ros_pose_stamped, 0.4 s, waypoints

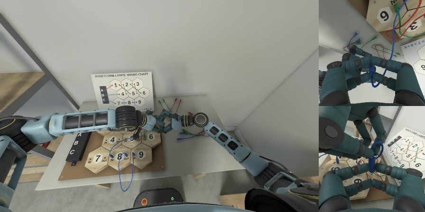R 455 -25 183, 24 92 -30, 94 -15 30, 6, tips 19 -11 108, 19 12 108, -19 6 107, -19 -6 107. L 436 -19 206, 38 -47 -79, 71 70 -7, 0, tips 19 4 111, 19 -7 112, -19 -10 109, -19 10 109. Base. Head -5 48. Camera 132 -7 673, 67 -6 -74, -9 -100 0
right_pose: {position: {x: 0.4548, y: -0.0251, z: 0.1835}, orientation: {x: -0.554, y: -0.588, z: -0.519, w: 0.281}}
right_gripper: {position: 0.0061}
right_thumb: {thumb_x: 0.0185, thumb_y: -0.0108, thumb_z: 0.1083}
right_index: {index_x: 0.0186, index_y: 0.0115, index_z: 0.1084}
right_middle: {middle_x: -0.0186, middle_y: 0.0059, middle_z: 0.1073}
right_ring: {ring_x: -0.0186, ring_y: -0.0058, ring_z: 0.1073}
left_pose: {position: {x: 0.4358, y: -0.0187, z: 0.2056}, orientation: {x: 0.354, y: 0.878, z: -0.156, w: 0.282}}
left_gripper: {position: 0.0000}
left_thumb: {thumb_x: 0.0186, thumb_y: 0.0040, thumb_z: 0.1113}
left_index: {index_x: 0.0186, index_y: -0.0074, index_z: 0.1117}
left_middle: {middle_x: -0.0186, middle_y: -0.0096, middle_z: 0.1091}
left_ring: {ring_x: -0.0186, ring_y: 0.0095, ring_z: 0.1088}
base: {forward: 0.0000, left: 0.0000, turn_left: 0.000}
head: {pan: -0.087, tilt: 0.837}

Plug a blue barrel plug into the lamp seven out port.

right_pose: {position: {x: 0.4532, y: -0.0250, z: 0.1833}, orientation: {x: -0.544, y: -0.603, z: -0.500, w: 0.300}}
right_gripper: {position: 0.0042}
right_thumb: {thumb_x: 0.0185, thumb_y: -0.0109, thumb_z: 0.1079}
right_index: {index_x: 0.0186, index_y: 0.0110, index_z: 0.1079}
right_middle: {middle_x: -0.0186, middle_y: 0.0059, middle_z: 0.1069}
right_ring: {ring_x: -0.0186, ring_y: -0.0058, ring_z: 0.1068}
left_thumb: {thumb_x: 0.0186, thumb_y: -0.0031, thumb_z: 0.1056}
left_index: {index_x: 0.0186, index_y: 0.0020, index_z: 0.1040}
left_middle: {middle_x: -0.0186, middle_y: -0.0024, middle_z: 0.1045}
left_ring: {ring_x: -0.0186, ring_y: 0.0023, ring_z: 0.1047}
